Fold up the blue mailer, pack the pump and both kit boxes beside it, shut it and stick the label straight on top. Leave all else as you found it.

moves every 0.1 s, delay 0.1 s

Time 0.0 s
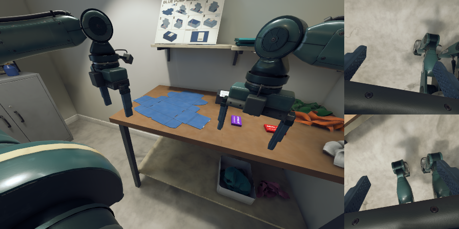C531 R547554314500600500578500437110e590511253 L457548341500600500578500438110e396510301 E538531

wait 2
B501503500
B501506501
B502509502
B502512502
B503514502
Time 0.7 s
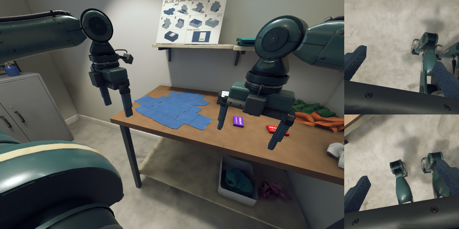C531 R547554314500600500578500437110e590511253 L457548341500600500578500438110e396510301 E538531

B504517502
B504519503
B504522503
B505524503
B506526504
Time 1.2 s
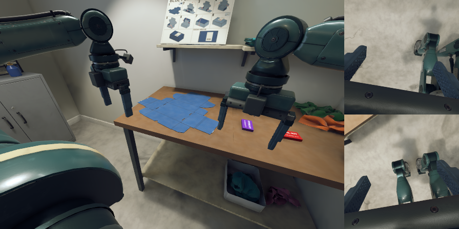C531 R547554314500600500578500437110e590511253 L457548341500600500578500438110e396510301 E538531

B506528505
B506531505
B506532504
B507534504
B507535505
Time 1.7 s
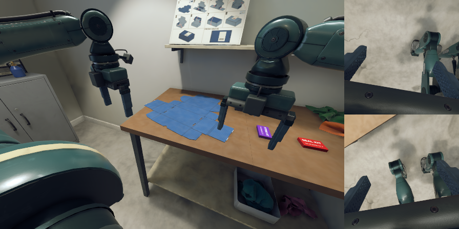C531 R547554314500600500578500437110e591511252 L457548341500600500578500438110e397510300 E538531

B507536506
B508537506
B508538505
B508538505
B508539506
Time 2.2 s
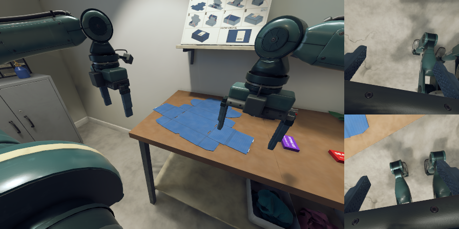C531 R547555314500600500578500437110e591511251 L457548341500600500578500438110e397510299 E538531

B508540506
B508540506
B508539506
B508539506
B508538505
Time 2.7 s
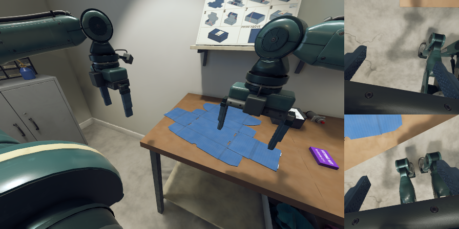C531 R547554314500600500578500437110e591511251 L457548341500600500578500438110e397510300 E538531

B507537505
B507536506
B507535506
B507534505
B507532504
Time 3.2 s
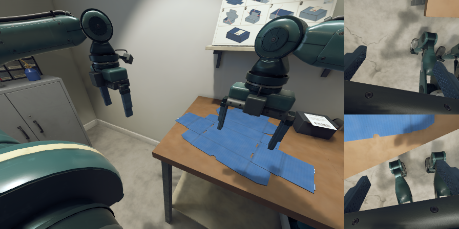C531 R547554314500600500578500437110e591511251 L457548341500600500578500438110e397510300 E538531

B506530504
B506528504
B505526504
B505524504
B505522503
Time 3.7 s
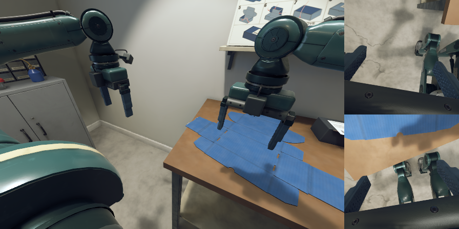C531 R547555314500600500578500437110e591511252 L457548341500600500578500438110e397510300 E538531

B504520503
B503517503
B503514502
B503511501
B502509501
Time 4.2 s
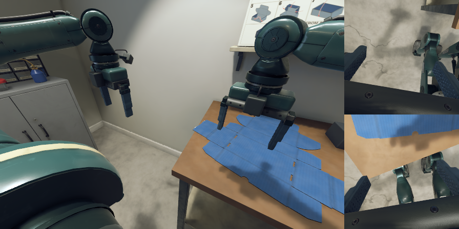C531 R547554314500600500578500437110e590511253 L457548341500600500578500438110e396510301 E538531

B501506501
hold
hold
hold
hold
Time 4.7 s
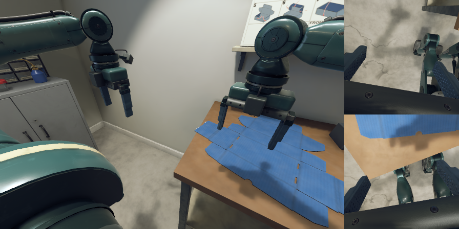C531 R547554314500600500578500437110e590511253 L457548341500600500578500438110e396510301 E538531

hold
E492501
E469503
E436507
E403510
E380513
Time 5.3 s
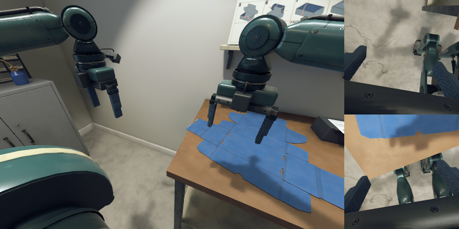C532 R537554319500600500584500446110e587511263 L445548336500600500585500447110e388510289 E532532

E374514
E384513
E411510
E446506
hold
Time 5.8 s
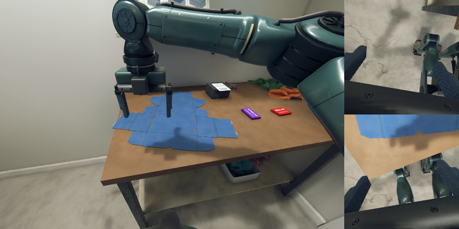C536 R479553324500600500600500505110e551509308 L394547285500600500600500506110e374508214 E497536

hold
hold
hold
hold
hold
R520513508504502501460
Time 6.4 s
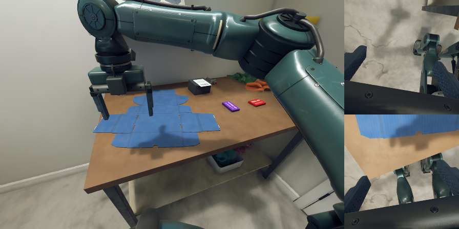C536 R470553322500600500599500514110e544509312 L389546276500600500599500514110e376508204 E491536

R541526517508503502460
R550530520508504503460
R549530520508504503460e555512501
R548530520509503503460e554513497
R549529519509503503500e552514493
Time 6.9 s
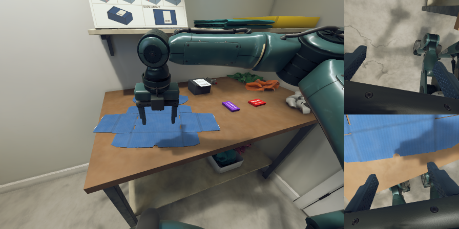C536 R490565330496599513600503509081e566514315 L389546276500600500599500514110e376508204 E491536

R549529519509504503500
R548529520509504503500
R548530520508504502500
R545527518508504502500
R528516510
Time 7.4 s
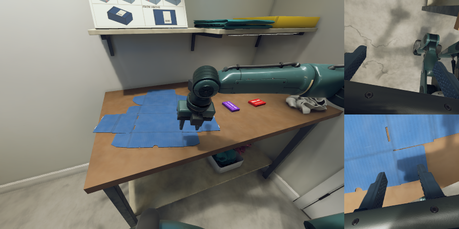C536 R519583342492595531600508502050e594524308 L389546275500600500599500514110e376508203 E491536

R510506503
hold
hold
hold
L500501501
L498504502501499498500
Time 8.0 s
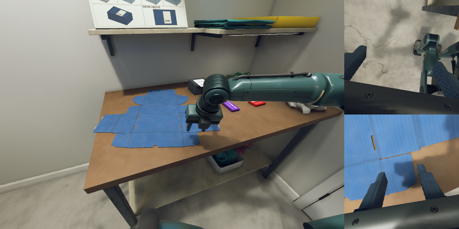C536 R524585343492594534600509501050e601528305 L389546276500600500599500514110e376508204 E491536

L497507504503497496500e494513499
L497511507504496495500e491519501
L497515511505496494500e490522503
L497518515505495493500e489525505
L500521520505495491500e486532510
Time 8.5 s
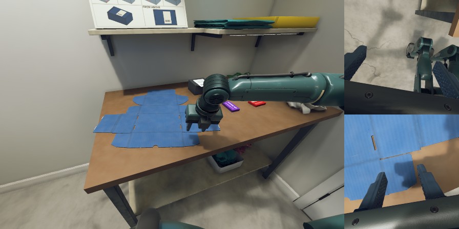C536 R524585343492594534600509501050e600527305 L388551279507600506598492519110e373516204 E491536

L504524525506495490500e486535515
L508525530506496490500e487536519
R500500500 L514525534505497491500e489533526
L521525538504499492500e490531533
L527523541504500493500e493530539
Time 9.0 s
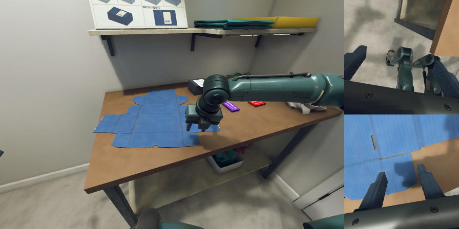C536 R524586343492594534600509501050e601528305 L391564293524596516593472526110e366534214 E491536

Re500499499 L533519544504502495500e496524544
L539516545504503497500e499516547
L547511548504505499500e503508556
L548509543503505502500e507501554
L545506537504505504500e510495549
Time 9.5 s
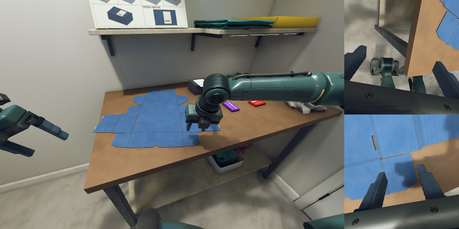C536 R524585344492594534600508501050e600527305 L408574315533592521591463521110e365545239 E491536

L544503533505505506500e513489547
Re499500500 L540501529505505508500e516483543
L535500525505505509500e517479537
L530499521505504509500e518477532
L525498518505503509500e517478526
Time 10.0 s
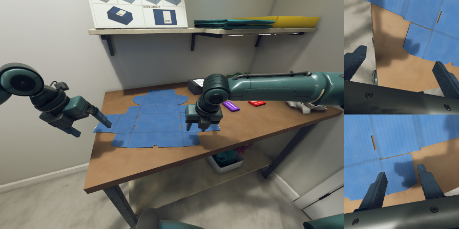C536 R524585343492594534600508501050e600527305 L432576333525594525596472509110e373538264 E491536

L520498515505503509500e516479521
L515498512505502508500e514482516
L510498509504502506500e511486511
L506498506503501504500e508489507
L503499504502500502500e505493504
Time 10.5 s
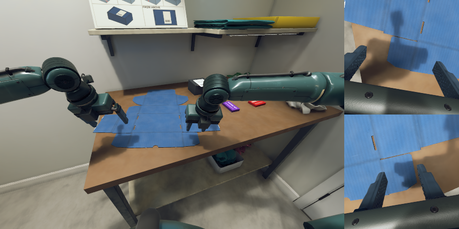C536 R524585343492594534600508501050e600527305 L444575342510594533599489501110e382528275 E491536

L502499502501500501500
L500500500
hold
hold
R500517501 L499514500500500500460
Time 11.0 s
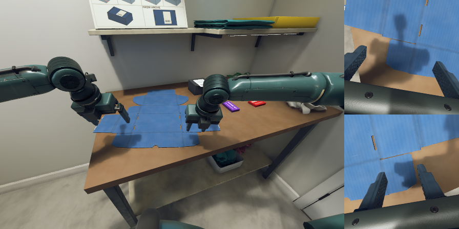C536 R524586343492594534600508501050e600527305 L444575343508594535600491501110e383526276 E491536

R500532502 L499527501500500500460
R500527501 L498532502499500500460
R501513500 L498531502499500500460
R500507500 L499531501500500500461
R500505500 L500529501
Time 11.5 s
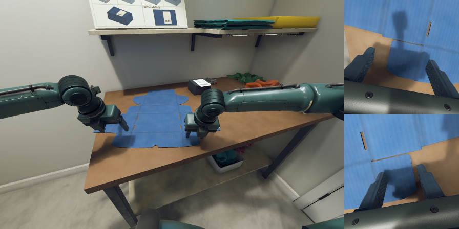C536 R524596344492594534600508501050e600532306 L444587344508594534600492501081e383532277 E491536

R500505500 L500521500
L500512500e500501500
Re499498500 L500507500
L500507500
hold
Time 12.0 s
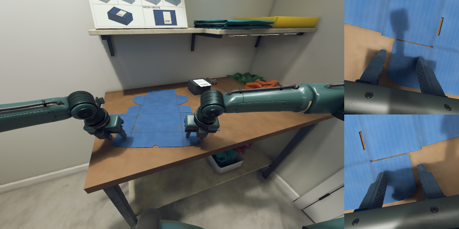C536 R524596344492594534600508501050e599531306 L443596344507594535600492501051e383534278 E491536

L500508500
hold
hold
R495503500 L506504501
R492503500 L511501501
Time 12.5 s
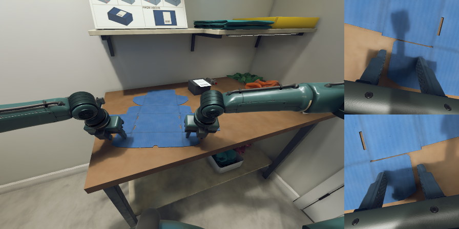C536 R524596344493594535600508501051e599531307 L443596344506594535600493502051e383534278 E491536

R492502500 L511497500
R494502500500499502500 L506493500500501498500
L503488501500501496500
R496502500 L504485501500500494500
L506482501500500492500
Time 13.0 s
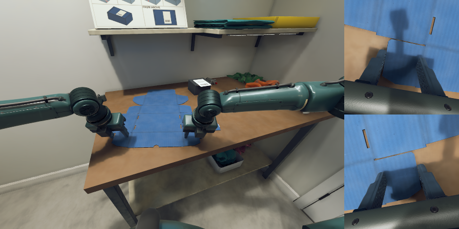C536 R522596344494594534600507501051e598531307 L446593344509594534599490501051e384534279 E491536

L509479500500500489500
L514478500501500487500
L520479500501501486500
L527483500500501487500
L532489501499500489500
